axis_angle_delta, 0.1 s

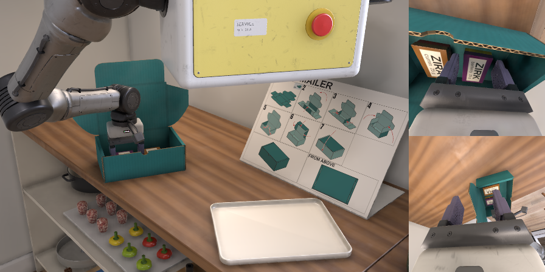R 551 -16 1048, -1 1 -100, -100 2 1, 60. L 467 197 843, 0 -1 -100, -8 100 -1, 66. Base. Camera -707 275 1402, 89 -23 -39, -25 -97 0

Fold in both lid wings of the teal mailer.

right position: 0.0 0.0 0.0
left position: 0.0 0.5 5.8; rotation: 0.00 0.00 -1.00 2.5
base: 0.0 0.0 0.0
